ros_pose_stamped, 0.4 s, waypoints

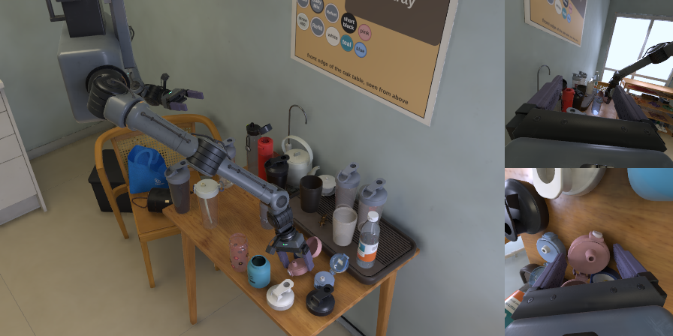R 573 -490 31, 26 -26 -93, -69 62 -37, 87. L 312 147 352, 70 -70 18, -71 -71 0, 94. Base. Camera 194 -1639 1410, 15 77 -62, 98 -21 -2
right_pose: {position: {x: 0.5735, y: -0.4899, z: 0.0314}, orientation: {x: -0.399, y: 0.897, z: -0.176, w: 0.067}}
right_gripper: {position: 0.0875}
left_pose: {position: {x: 0.3116, y: 0.1469, z: 0.3519}, orientation: {x: 0.592, y: -0.245, z: 0.710, w: 0.293}}
left_gripper: {position: 0.0936}
base: {forward: 0.0000, left: 0.0000, turn_left: 0.000}

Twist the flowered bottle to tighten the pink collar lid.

right_pose: {position: {x: 0.5733, y: -0.4894, z: 0.0314}, orientation: {x: -0.399, y: 0.897, z: -0.178, w: 0.066}}
right_gripper: {position: 0.0608}
left_pose: {position: {x: 0.3116, y: 0.1471, z: 0.3521}, orientation: {x: 0.592, y: -0.245, z: 0.710, w: 0.293}}
